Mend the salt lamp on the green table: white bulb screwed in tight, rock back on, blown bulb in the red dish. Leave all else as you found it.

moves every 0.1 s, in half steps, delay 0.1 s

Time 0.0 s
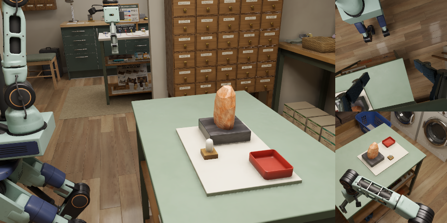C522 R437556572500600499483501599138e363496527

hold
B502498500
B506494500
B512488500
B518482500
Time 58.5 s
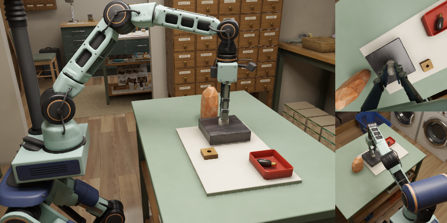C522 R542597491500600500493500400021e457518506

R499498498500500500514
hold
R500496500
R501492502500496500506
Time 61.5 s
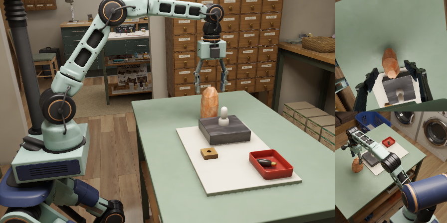C522 R535589530500600500598500518084e450514510

R500542500500500500467
R499522498
hold
hold
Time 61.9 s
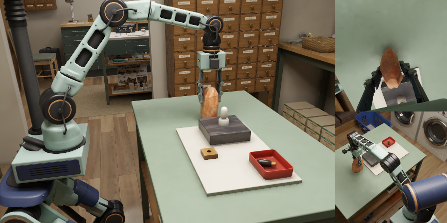C522 R535597530500600500598500518056e451514510

hold
hold
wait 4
R500472500
R500444500
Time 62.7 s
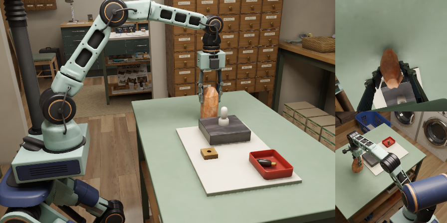C522 R535597530500600500598500518056e451514510

R502410499
R499388498
R502382493
R503392482
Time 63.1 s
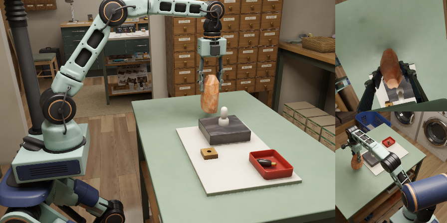C522 R535581530499600500598501518056e450514509

R508412454
R514432425
R518458401
R518482393
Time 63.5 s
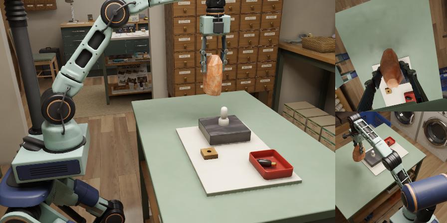C522 R537562520500600500598500518056e454515505

R518494389
R518498395
R514504417
R508508442
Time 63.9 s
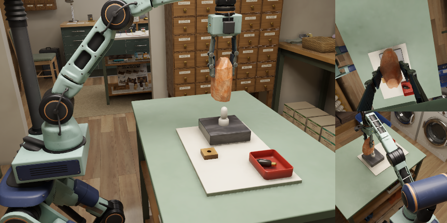C522 R541562497500600501598500518056e457515496

R503502472
R500496492
hold
hold
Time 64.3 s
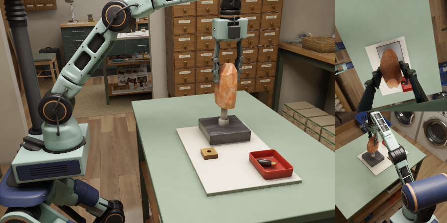C522 R543564489500600500598500518056e458516493

hold
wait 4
R496494501
hold
hold
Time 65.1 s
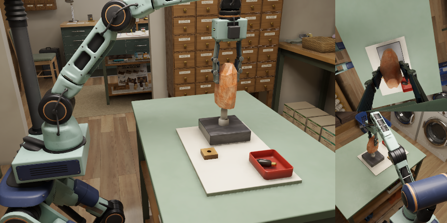C522 R543564489500600500598500518056e458516493

hold
R498514499
R498538499
R498552501
R498550501
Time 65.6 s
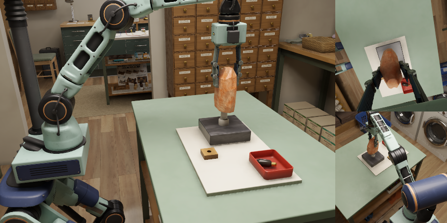C522 R542569489500600500598500518056e456515494

R498542501
R498530501
R498522501
R498520499
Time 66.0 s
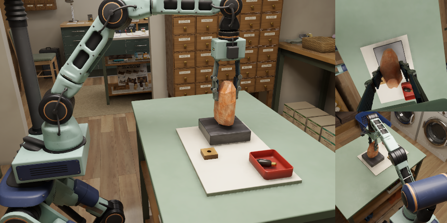C522 R543580489500600500598500518056e455514495

R498510499
hold
hold
R498502501500500500528
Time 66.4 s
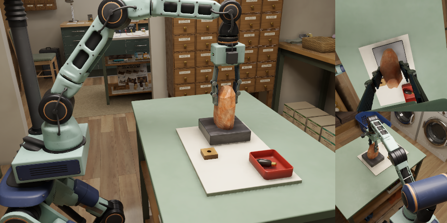C522 R542583489500600500598500518056e455514495

hold
R498500501
R500494500500500500523
R500476500
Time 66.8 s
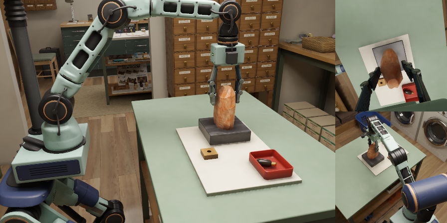C522 R542583489500600500598500518079e455514495

R500454500500500500507
R499432498
R498420499500500500509
R482420501
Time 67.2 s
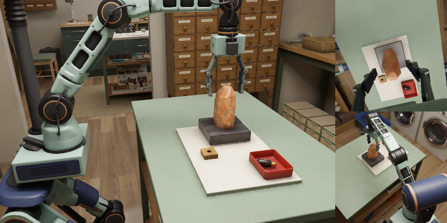C522 R542573489500600500598500518096e455514494

R463426502500500500506
R451444502
R446464501
R457478502
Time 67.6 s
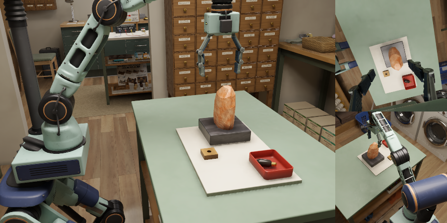C522 R535558489501600500598499518108e450510494

R471484500
R487494499
R496500499501500502503
R500500500
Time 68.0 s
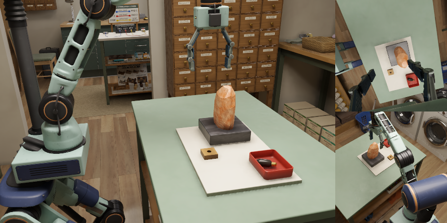C522 R529555489501600500598499518108e443506493

hold
hold
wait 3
R502500499
hold
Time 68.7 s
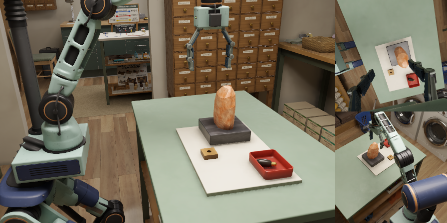C522 R528555489500600500598500518111e444506493

hold
hold
hold
hold
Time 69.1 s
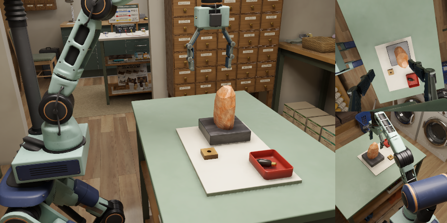C522 R529555489500600500598500518111e444506493

hold
hold
hold
hold
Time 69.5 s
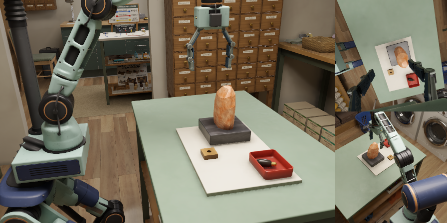C522 R529555489500600500598500518111e444506493

done
